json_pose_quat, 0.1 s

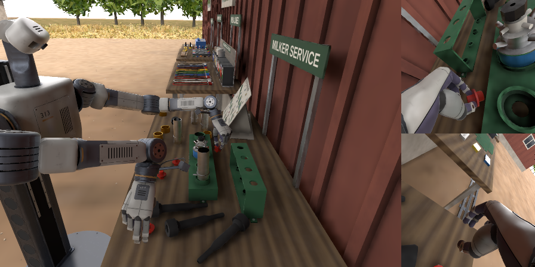R 540 -217 100, -11 -2 -99, 19 -98 0, 36, tips 15 21 125, 24 72 126, 6 72 125, -10 40 66, -22 39 59. L 652 407 51, -5 -6 -100, -78 63 0, 4, tips 15 -33 125, 16 -59 125, 7 -44 66, -9 -41 59, -21 -41 53. Base. Camera 797 -680 641, -20 88 -43, 97 22 1
{"right": {"position": [0.540, -0.217, 0.100], "rotation": [0.005, 0.994, 0.094, -0.056], "gripper": 0.036, "thumb": [0.015, 0.021, 0.125], "index": [0.024, 0.072, 0.126], "middle": [0.006, 0.072, 0.125], "ring": [-0.010, 0.040, 0.066], "little": [-0.022, 0.039, 0.059]}, "left": {"position": [0.652, 0.407, 0.051], "rotation": [0.035, 0.431, -0.902, 0.016], "gripper": 0.004, "thumb": [0.015, -0.033, 0.125], "index": [0.016, -0.059, 0.125], "middle": [0.007, -0.044, 0.066], "ring": [-0.009, -0.041, 0.059], "little": [-0.021, -0.041, 0.053]}, "base": [0.000, 0.000, 0.000]}

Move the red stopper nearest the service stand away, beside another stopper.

{"right": {"thumb": [0.015, 0.021, 0.124], "little": [-0.021, 0.039, 0.059]}, "left": {"position": [0.650, 0.405, 0.101], "rotation": [-0.004, 0.408, -0.913, 0.014], "gripper": 0.000, "thumb": [0.016, -0.040, 0.123], "index": [0.017, -0.054, 0.124], "middle": [0.007, -0.045, 0.065], "ring": [-0.010, -0.042, 0.058]}}
